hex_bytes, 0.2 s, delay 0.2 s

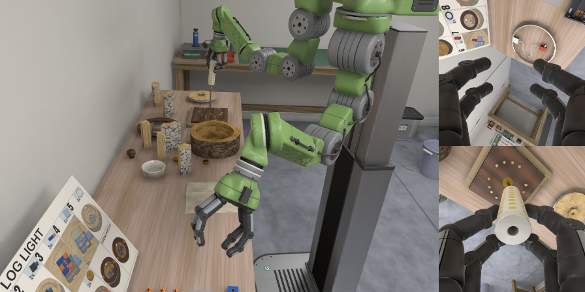R -4 505 1715, -9 99 9, -60 -12 79, 23, tips 18 -19 146, 18 20 146, -18 5 141, -18 -5 141. L 5 531 557, -40 81 -43, 88 47 6, 51, tips 18 33 147, 18 -33 147, -18 -33 147, -18 33 147. Base. Camera 779, 1 48 88, 100 -3 0

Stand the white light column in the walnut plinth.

7DB7F97FC83E8007FAEFE8007EB8188007FF7F3800800800800800800800800800800800800986800800800800800800800800800800800800800800800
